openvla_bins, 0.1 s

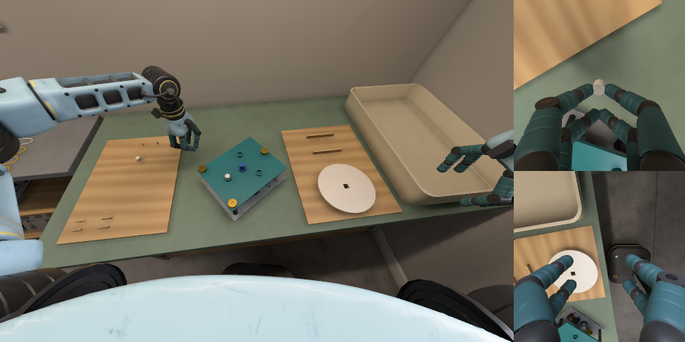R 432 26 355, 1 55 84, -3 84 -55, 63, tips 19 -40 131, 19 40 131, -19 40 131, -19 -40 131. L -235 -90 602, -1 55 84, 38 -77 51, 11, tips 19 13 131, 19 -14 131, -19 -6 130, -19 6 130. Base. Camera 1350, 0 -55 -84

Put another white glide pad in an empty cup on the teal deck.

128 128 128 128 128 128 147 128 128 128 128 128 128 128 128 128 128 128 128 148 129 123 128 125 124 0 128 128 128 128 128 128 128 128 128 128 128 128 128 128 128
